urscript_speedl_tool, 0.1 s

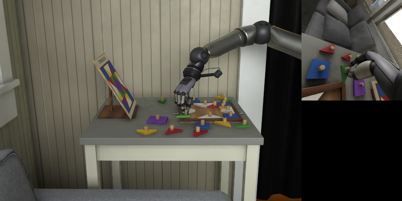R 115 346 1122, 0 100 0, -68 0 -73, 1, tips 13 29 105, 13 50 105, 6 36 56, -8 34 50. Base. Camera 406, -1 27 96, 100 2 0

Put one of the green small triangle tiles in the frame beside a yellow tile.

speedl(in_tool([0.007, -0.115, -0.011, 0.01, 0.00, -0.73]), a=5)
rq_move(255)
set_thumb([0.000, 0.000, 0.000])
set_index([0.000, 0.000, 0.000])
set_middle([0.000, 0.000, 0.000])
set_ring([0.000, 0.010, -0.010])
set_base([0.000, 0.000, 0.00])
